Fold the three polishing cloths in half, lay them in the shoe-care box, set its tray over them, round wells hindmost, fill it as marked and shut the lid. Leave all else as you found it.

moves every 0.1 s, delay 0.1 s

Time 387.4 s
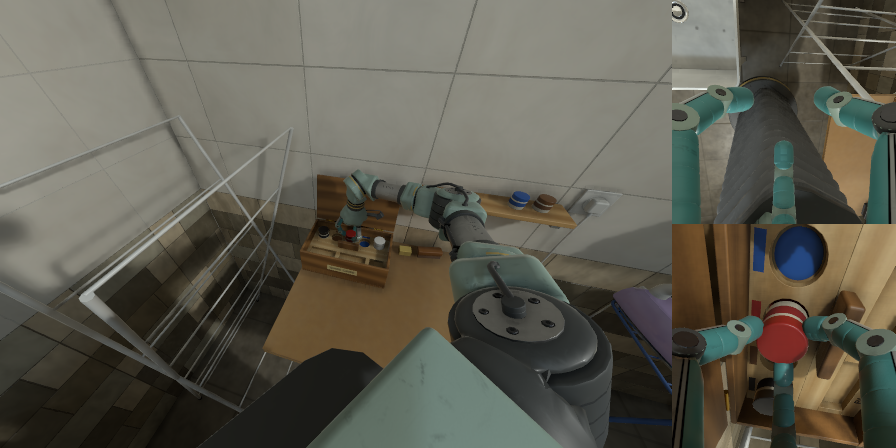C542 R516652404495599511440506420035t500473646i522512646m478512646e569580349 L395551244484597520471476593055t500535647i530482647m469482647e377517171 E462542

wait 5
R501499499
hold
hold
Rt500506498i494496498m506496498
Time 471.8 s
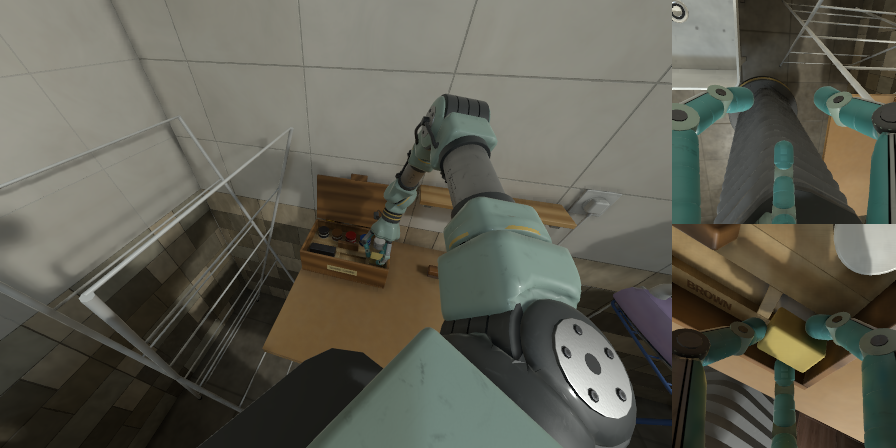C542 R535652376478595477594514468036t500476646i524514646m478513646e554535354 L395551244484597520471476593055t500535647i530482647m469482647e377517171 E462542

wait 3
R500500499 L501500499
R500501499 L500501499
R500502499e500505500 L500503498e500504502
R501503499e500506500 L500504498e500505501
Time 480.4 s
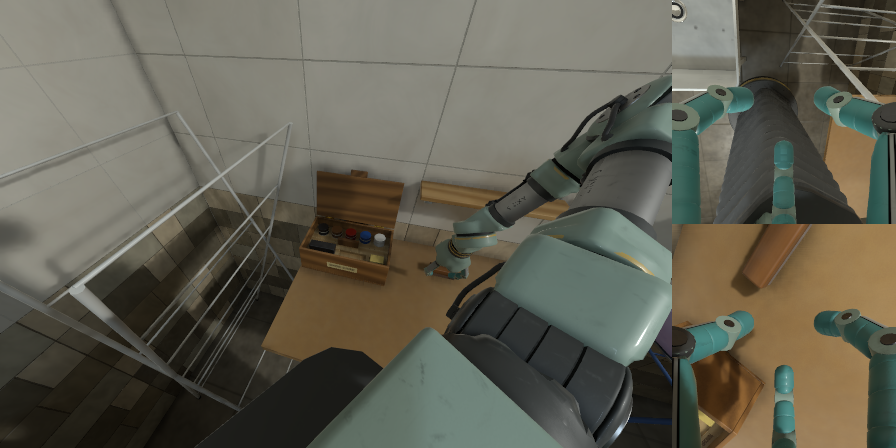C542 R584645359508595530484531406055t500465646i530518647m469518647e605525325 L395551244484597520471476593055t500535647i530482647m469482647e377517172 E462542

hold
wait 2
R502498499
R504498501
R508498502501502499500e504502497
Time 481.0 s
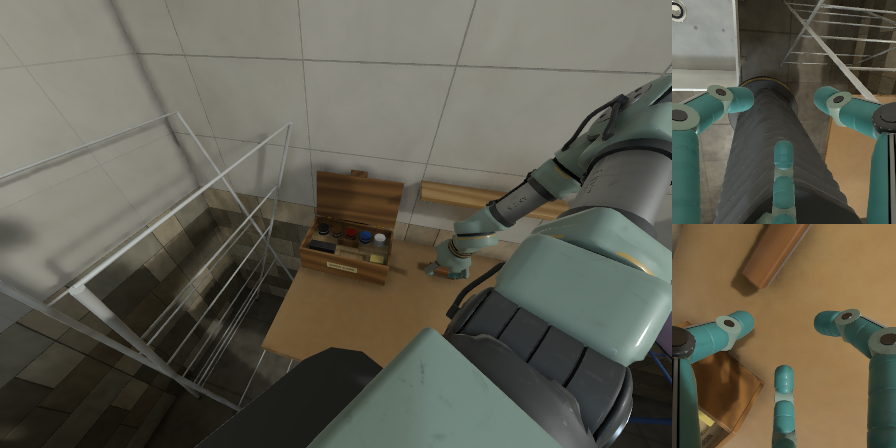C542 R585645359508595530484531406055t500465646i530518647m469518647e605525325 L395551244484597520471476593055t500535647i530482647m469482647e377517172 E462542

R511499504501503498500e508505494
R515500506501504498500e511508492
R518501507501504498500e512509491
R520501507500504498500e513510489
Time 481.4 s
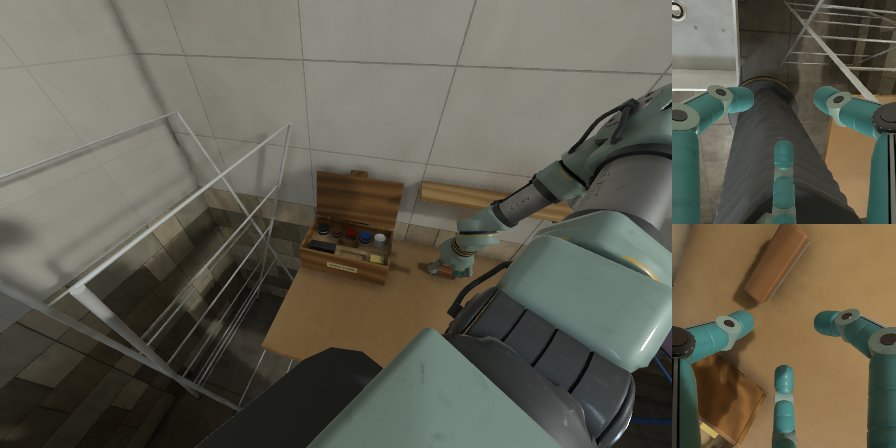C542 R590645362511595531481532407055t500465646i530518647m469518647e608527323 L395551244484597520471476593055t500535647i530482647m469482647e377517172 E462542

R521503507500505498500e514512489
R521505506499505499500e514516489
R520506505499505499500e514517489
R517508505498504500500e514520489
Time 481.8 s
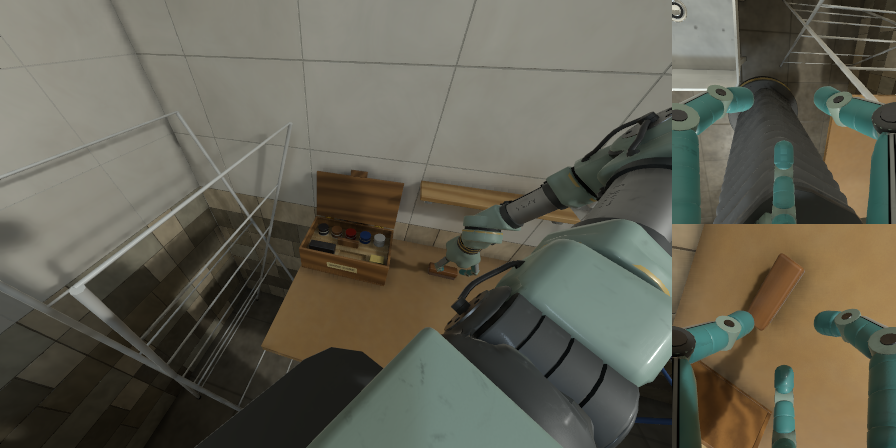C542 R596647364514595529477532408055t500465646i530518647m469518647e611530320 L395551244484597520471476593055t500535647i530482647m469482647e377517172 E462542

R514510504497504501500e512521491
R511511504496503501500e510522493
R507512504495503502500e509522494
R503512504495502503500e507523496
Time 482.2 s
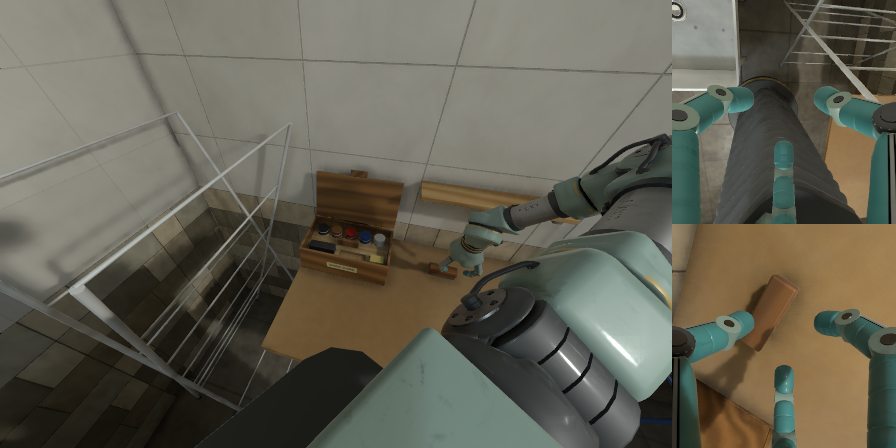C542 R601651366514596524472527408055t500465646i530518647m469518647e616539316 L395551244484597520471476593055t500535647i530482647m469482647e377517172 E462542

R499511504496501504500e505522498
R497510505496500504500e503520500
R495508505496499504500e502519501
R494507505496499504500e500517503
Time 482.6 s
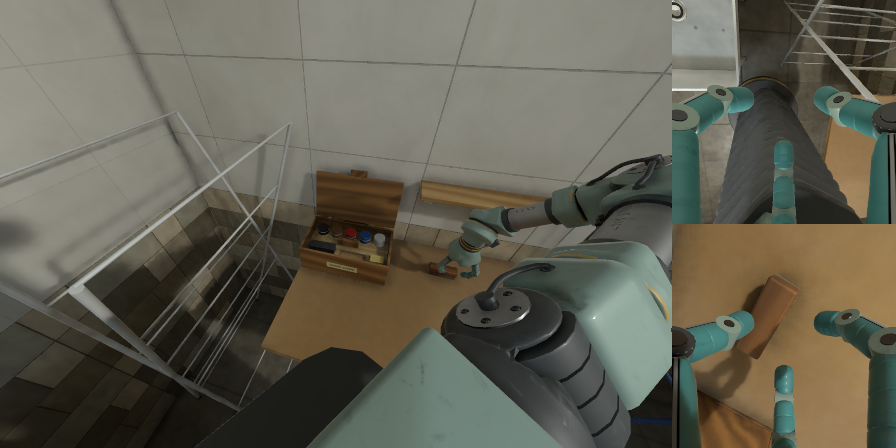C542 R600655368510598519470521407055t500465646i530518647m469518647e618546315 L395551244484597520471476593055t500535647i530482647m469482647e377517172 E462542

R493505505497499504500e500513502
R494504504498499503500e499511503
R494502503499499503500e500508501
R496501502499499502500
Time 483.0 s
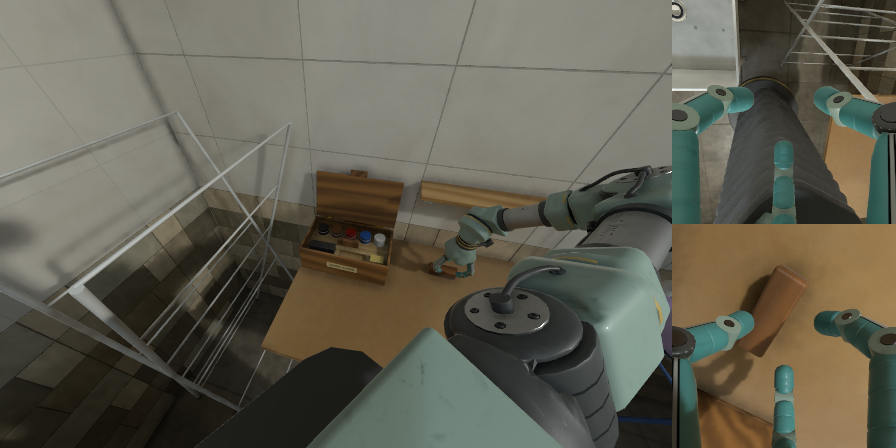C542 R598657369505599516471516406055t500465646i530518647m469518647e618550316 L395551244484597520471476593055t500535647i530482647m469482647e377517172 E462542

hold
hold
hold
Rt500498500i502501500m499500500
R500500500499500500500
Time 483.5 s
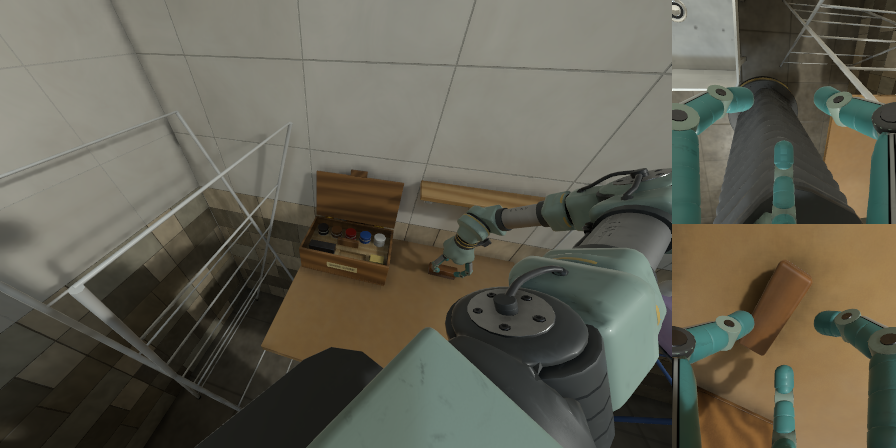C542 R598658370504599515471515406055t500465646i530518647m469518647e618550316 L395551244484597520471476593055t500535647i530482647m469482647e377517172 E462542

R501502502
R501503504498500501500
R501504504498500501500
R501504503498500501500
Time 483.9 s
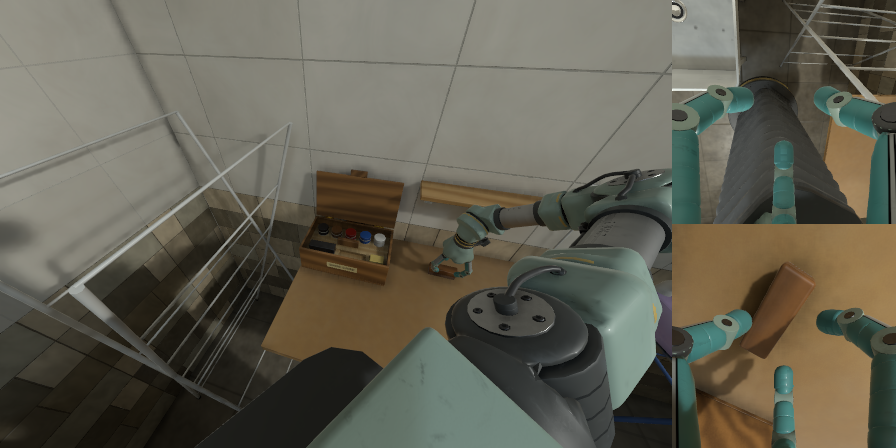C542 R598659371504599513471513405058t500463647i532519647m468518647e617552318 L395551244484597520471476593055t500535647i530482647m469482647e377517172 E462542

R501504503498500500500
R502504503498500500500
R501504502
R500505501499500500500
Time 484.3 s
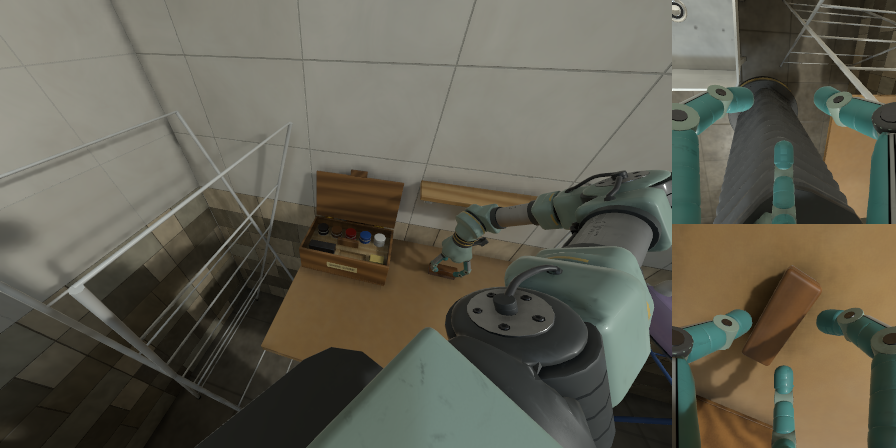C542 R598661372503599511471511405058t500463647i532519647m468518647e616553319 L395551244484597520471476593055t500535647i530482647m469482647e377517172 E462542

R500505500
R500505500
R501505499
R500506499
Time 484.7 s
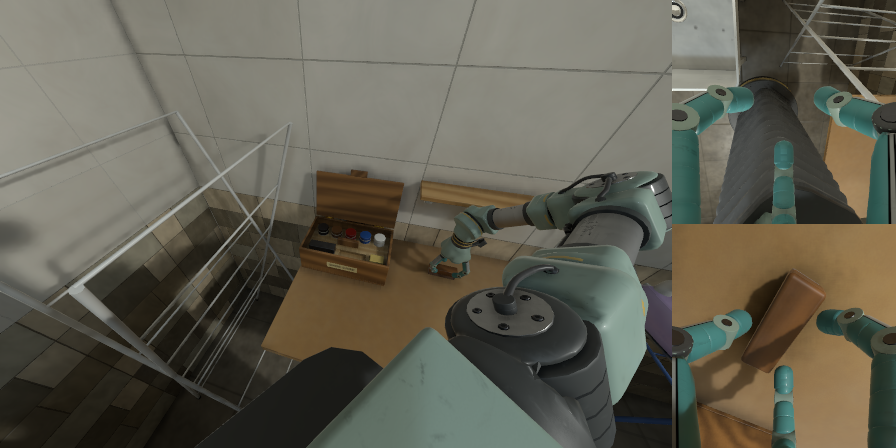C542 R598663373503599510471510405058t500463647i532519647m468518647e615554321 L395551244484597520471476593055t500535647i530482647m469482647e377517172 E462542

R500506499
R499506499
R500505499
hold
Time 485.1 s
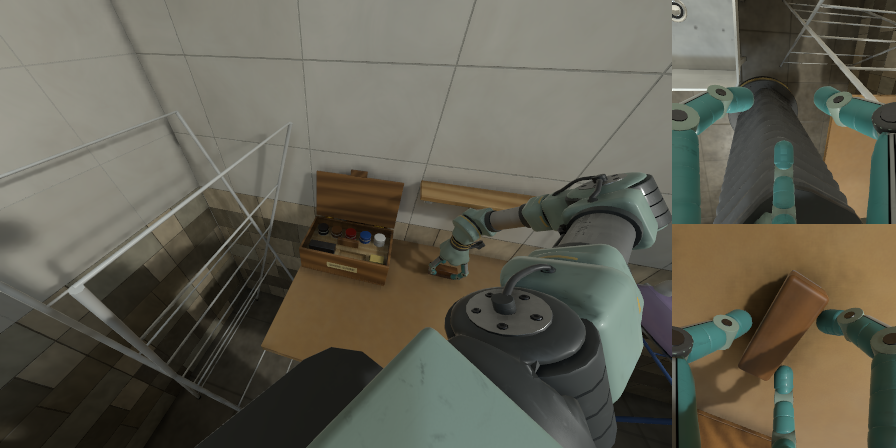C542 R598666373503599510471510405058t500463647i532519647m468518647e614556322 L395551244484597520471476593055t500535647i530482647m469482647e377517172 E462542

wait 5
R499498499
hold
hold
hold
Rt500505500i496497500m504498500
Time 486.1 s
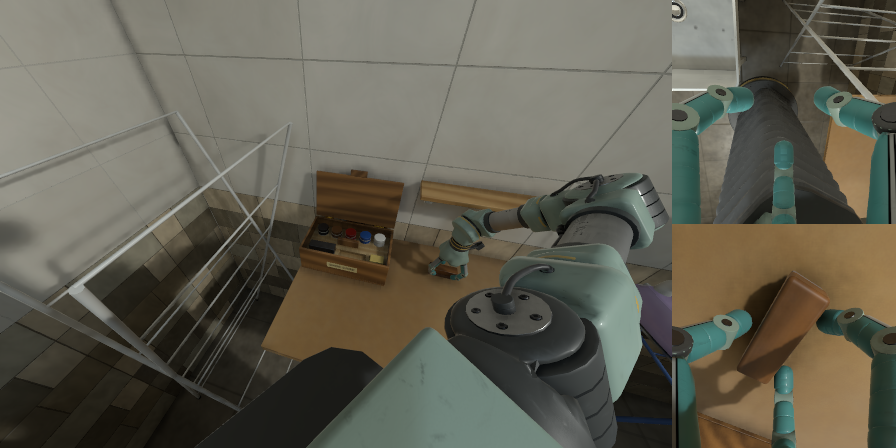C542 R598666373503599510471510405058t500463647i532519647m468518647e613556322 L395551244484597520471476593055t500535647i530482647m469482647e377517172 E462542

hold
Rt500505500i496497500m504498500
Rt500505500i496497500m504498500
Rt500505500i496497500m504498500
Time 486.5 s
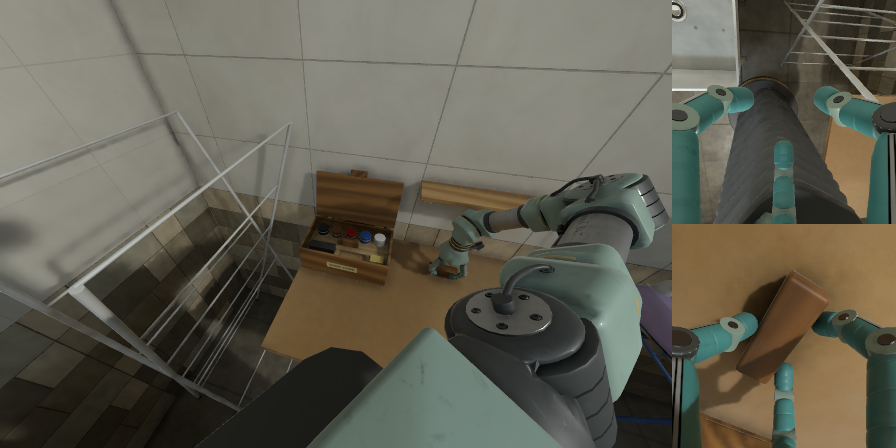C542 R598666373503599510471510405048t500469647i528516647m472516647e613556322 L395551244484597520471476593055t500535647i530482647m469482647e377517172 E462542

Rt500499500i495497500m504497500
Rt500499500i495497500m504497500
Ri495496500m505496500
Ri500499500m505497500
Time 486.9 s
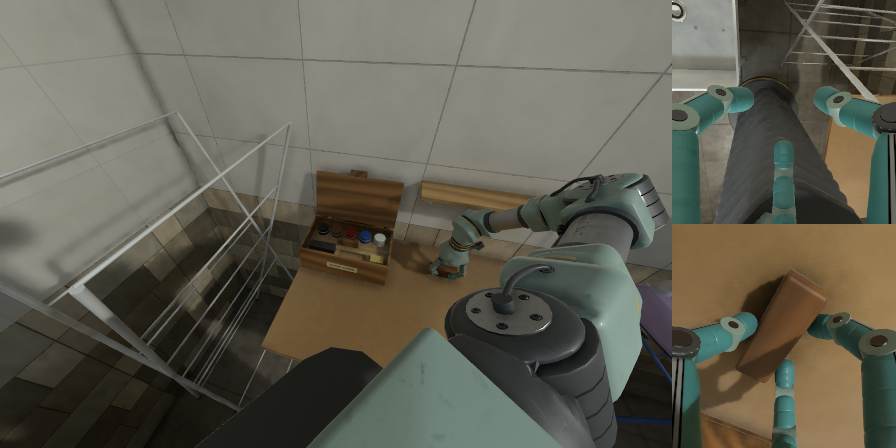C542 R598666373503599510471510405043t500467647i524514647m476515647e613556322 L395551244484597520471476593055t500535647i530482647m469482647e377517172 E462542

Rm505496499
Ri501500499m505496499
Rm505496499
Rm505496499
Rt500504499i496497499m503497499
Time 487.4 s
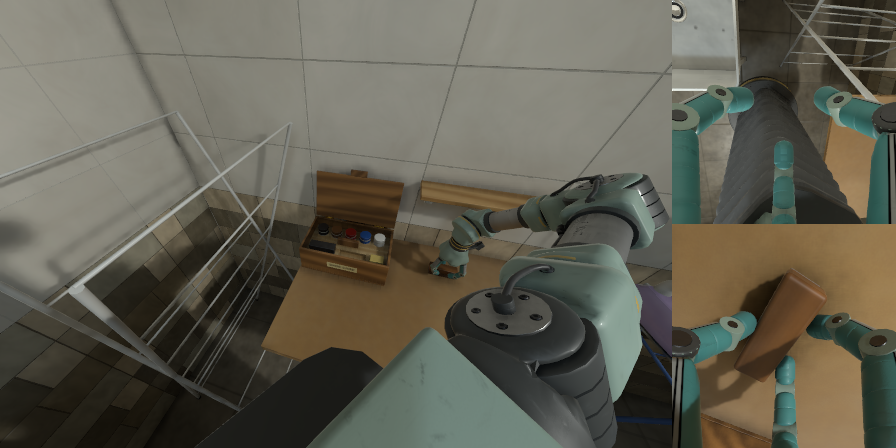C542 R598666373503599510471510405041t500467647i524515647m480513647e613556322 L395551244484597520471476593055t500535647i530482647m469482647e377517172 E462542

Rt500508498i492495498m506495497
Rt500511497i490494496m508493495
hold
Rt500511497i496494498m507492497
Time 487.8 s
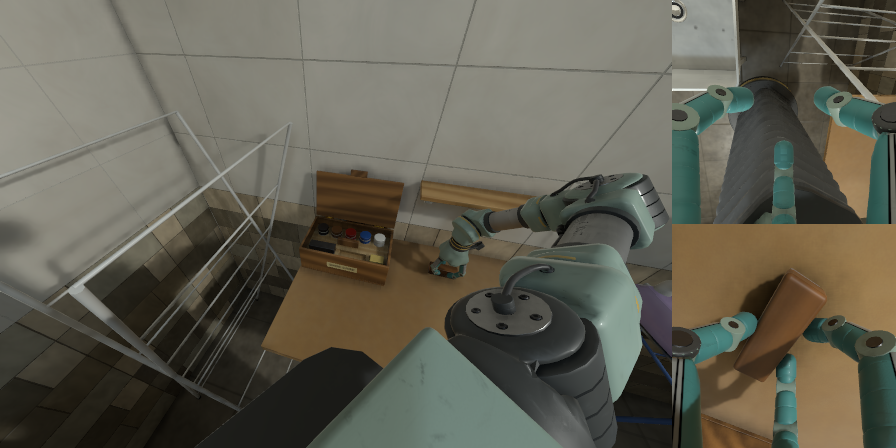C542 R598666373503599510471510405034t500468647i518513645m484513646e613556322 L395551244484597520471476593055t500535647i530482647m469482647e377517172 E462542

Rt500510497i495495498m507493497
hold
hold
R499492499
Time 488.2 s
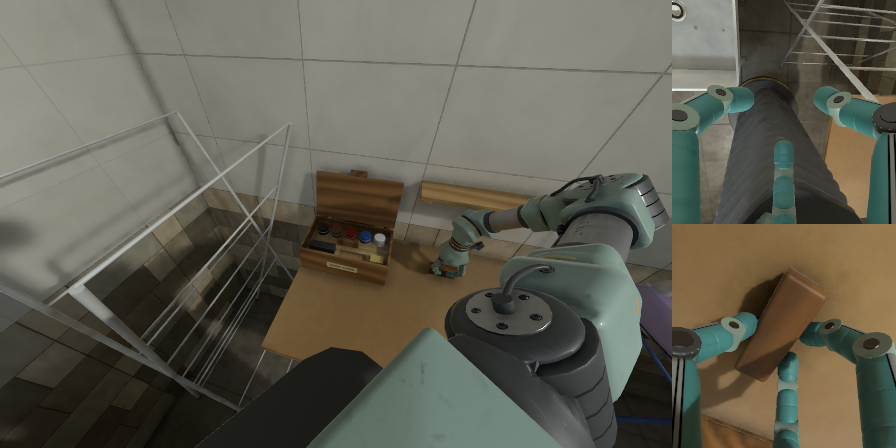C542 R598666373503599510471510405032t500468647i516513645m486512646e613556322 L395551244484597520471476593055t500535647i530482647m469482647e377517172 E462542

R499485498
R494477492
R488472486500501500500
R480465482
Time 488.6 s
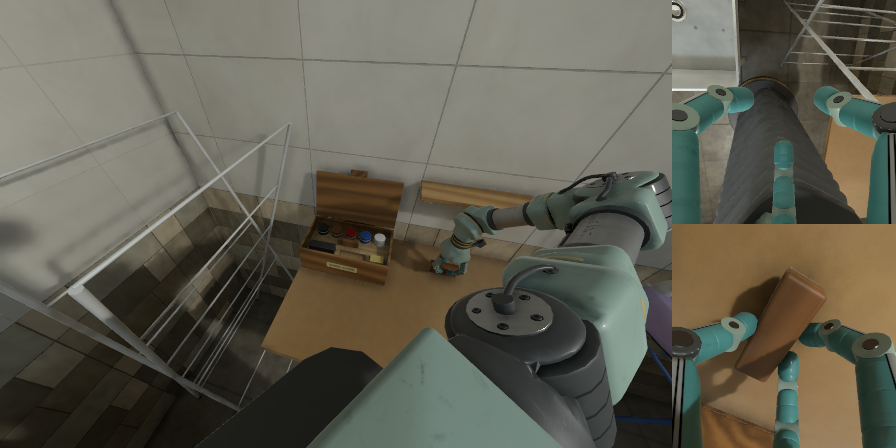C542 R596660371503599510471510405031t500468647i516512645m486513645e616553319 L395551244484597520471476593055t500535647i530482647m469482647e377517172 E462542

R474460481
R469457484500499500500i498494498m504492497
R466457487
R464459492
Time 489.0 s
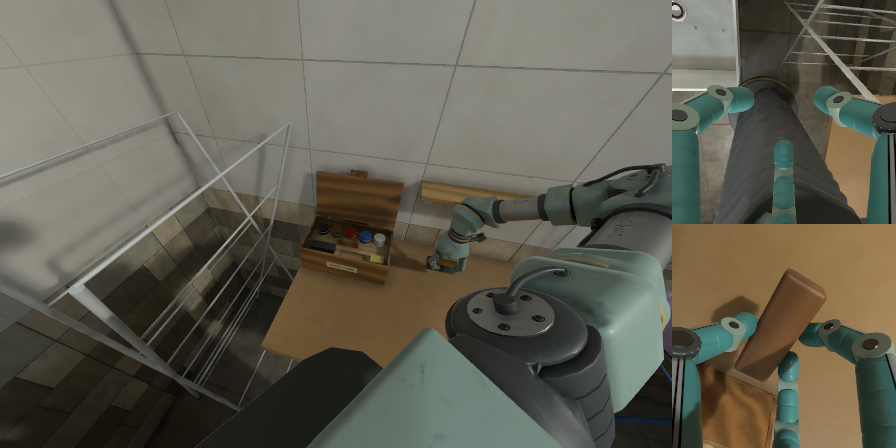C542 R587647366503599510471511405031t500468647i516512645m486512645e619547314 L395551244484597520471476593055t500535647i530482647m469482647e377517172 E462542

R462464496499499501500
R460471500
R457477502
R453481505500500500500
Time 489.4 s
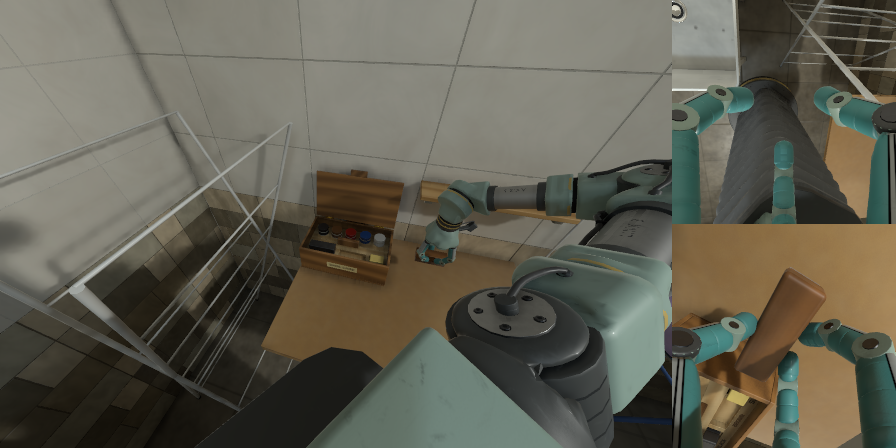C542 R573636365503600509472510405031t500468647i516512645m486512645e618547316 L395551244484597520471476593055t500535647i530482647m469482647e377517172 E462542

R450483507
R447485508
R446488509m503491497
R446491511
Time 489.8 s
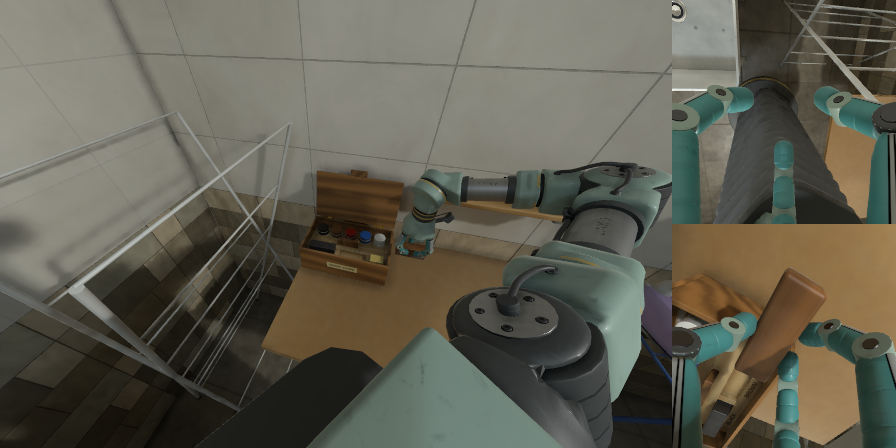C542 R555631368503600509472510405031t500468647i516512645m486512645e611554326 L395551244484597520471476593055t500535647i530482647m469482647e377517172 E462542

R448495512
R449498513e462521534
R450500513
R450501514
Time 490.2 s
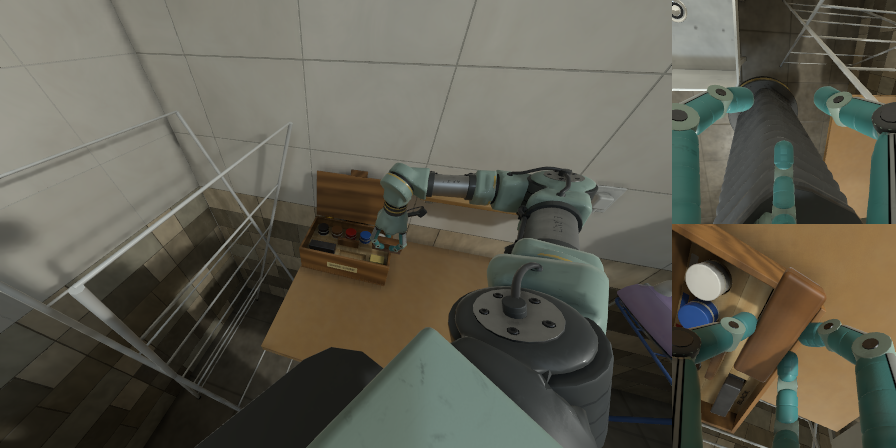C542 R537630373503600509471509405031t500468647i516512644m486512645e598562337 L395551244484597520471476593055t500535647i530482647m469482647e377517172 E462542

R450503513 L500499498
R454506512501499500500
R459506511
R468506508
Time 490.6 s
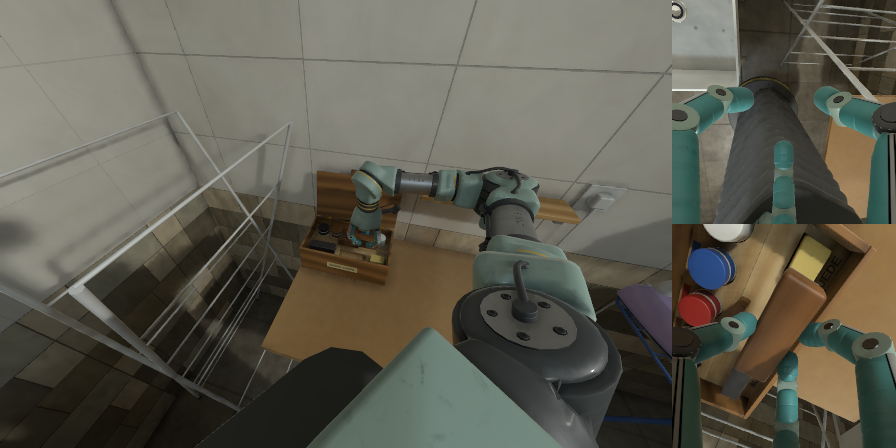C542 R521633378503600509472510404031t500468647i516512644m486512645e584568346 L395551244484597520471476593055t500535647i530482647m469482647e377517171 E462542

R477505506
R487508503
R494511500
R499515499
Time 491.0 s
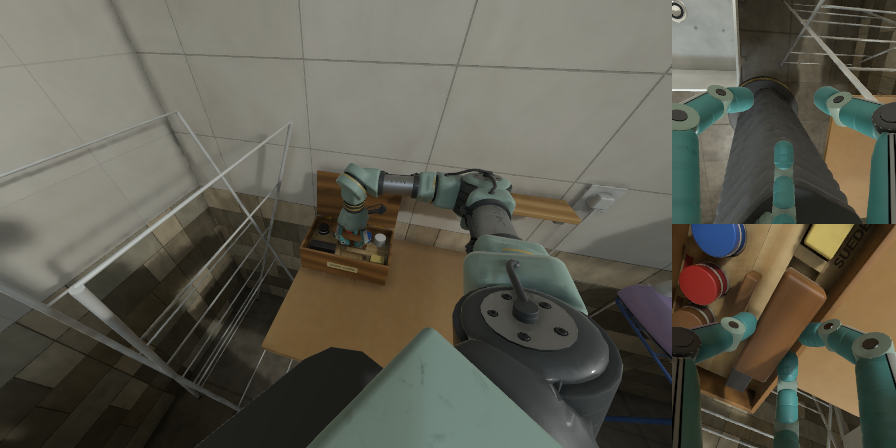C542 R515636380503599510472510404031t500468647i516512644m486512645e578570348 L395551244484597520471476593055t500535647i530482647m469482647e377517171 E462542

R501517499
R501516499i499494499m502491497
R500515499
R500512499
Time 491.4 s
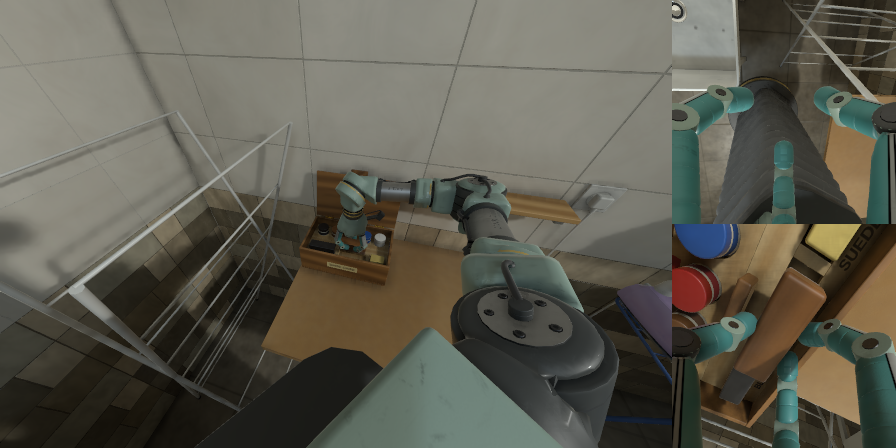C542 R515642380503599510472510404031t500467647i516512645m486512645e578573348 L395550244484597520471476593055t500535647i530482647m469482647e377517171 E462542

R500510499
R501507498
R501505498
hold
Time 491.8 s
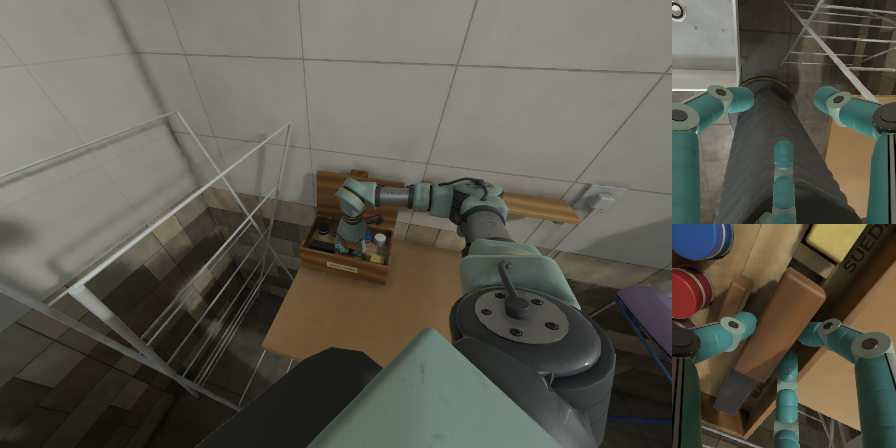C542 R515645380503599510472510404031t500467647i516512645m486512645e577574348 L395551244484597520471476593055t500535647i530482647m469482647e377517171 E462542

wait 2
R500498499
hold
R500499499
R501501499
R501502498
R501503498
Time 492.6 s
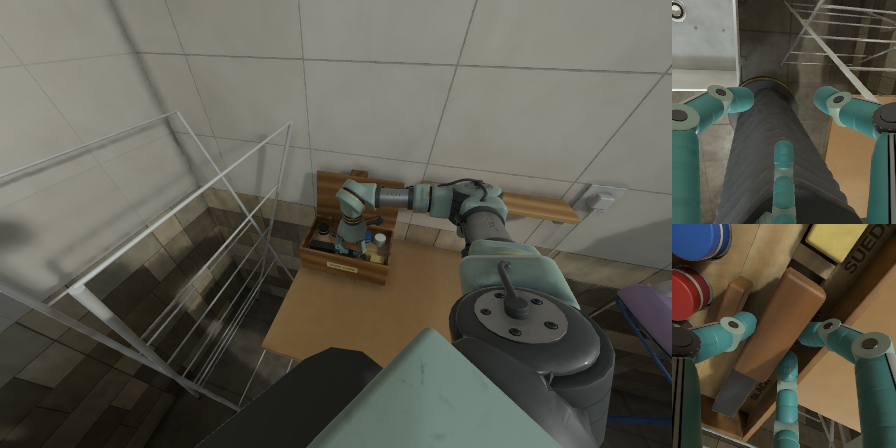C542 R515646379503599510472510404031t500467647i516512645m486512645e577575348 L395551244484597520471476593055t500535647i530482647m469482647e377517171 E462542

R501504498
R501504498
R501504498
R500504499
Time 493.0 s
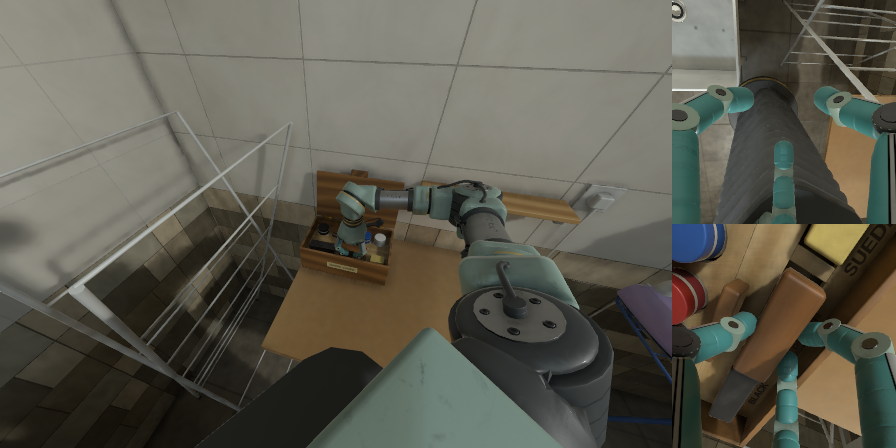C542 R515648379503599510472510404031t500467647i516512645m486512645e577576347 L395551244484597520471476593055t500535647i530482647m469482647e377517171 E462542

R500504499
R500503499
hold
hold
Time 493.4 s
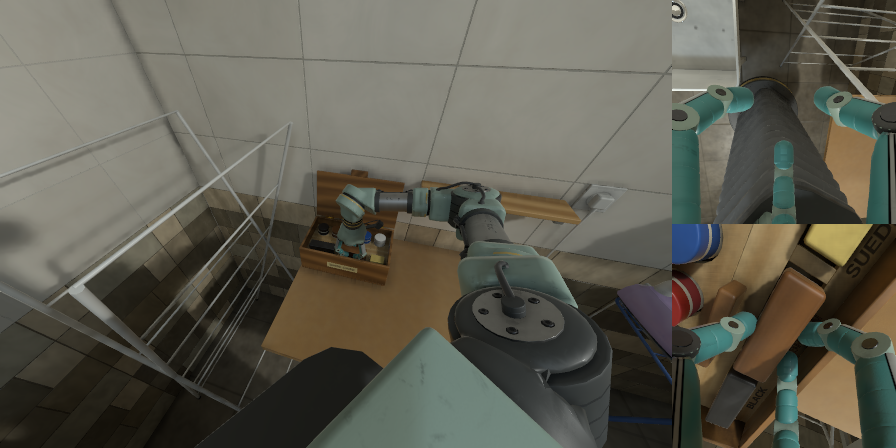C542 R515650379503599510472510404031t500467647i516511645m486512645e577577347 L395551244484597520471476593055t500535647i530482647m469482647e377517171 E462542

Ri500494499m501491498
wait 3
R501499499
hold
hold
R501499499t500506498i500497499m501496499
Rt500499500i500499500m501500500
Rt500499500i501501500m499501500
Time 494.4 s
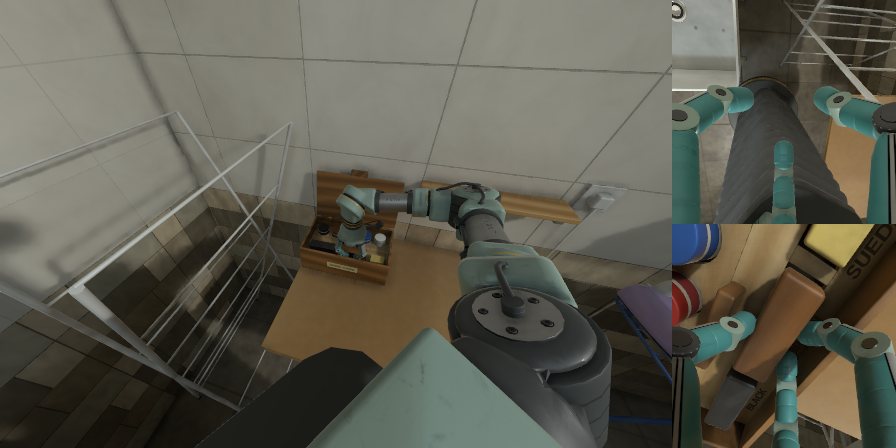C542 R515650379503599510472510404032t500466647i516511645m486511645e577577347 L395550244484597520471476593055t500535647i530482647m469482647e377517171 E462542

Rt500498500i503502500m497501500
Rt500498500i504502500m496502500
hold
Rm497501500
